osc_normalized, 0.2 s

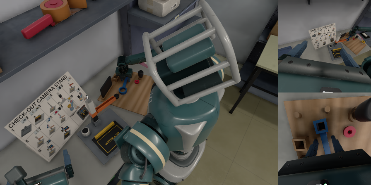R 560 -263 29, 8 -16 -98, -89 -46 0, 44. L 209 432 538, 80 -34 -50, -46 -88 -14, 110. Base. Camera -97 400 1039, 39 -49 -78, -79 -62 -1

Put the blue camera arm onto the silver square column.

[-0.004, 0.001, -0.014, 0.000, 0.000, 0.000, 0.20, 0.000, 0.000, 0.000, 0.000, 0.000, 0.000, -1.00, 0.000, 0.000, 0.000]
